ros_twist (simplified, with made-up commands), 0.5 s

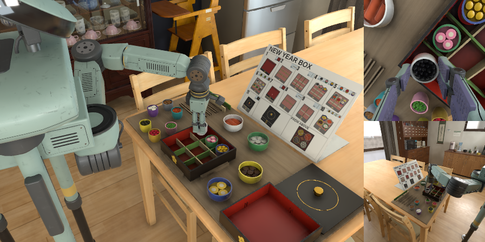R 603 201 802, 8 12 -99, -58 -80 -14, 45. Base. Camera 241 -670 1523, 25 76 -60, 94 -34 -3

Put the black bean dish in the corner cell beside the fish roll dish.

twist: {linear: {x: 0.001, y: 0.001, z: -0.053}, angular: {x: -0.02, y: 0.00, z: -0.01}}
gripper: {position: 0.038}
cmd_vel: {linear: {x: 0.000, y: 0.000}, angular: {z: 0.000}}
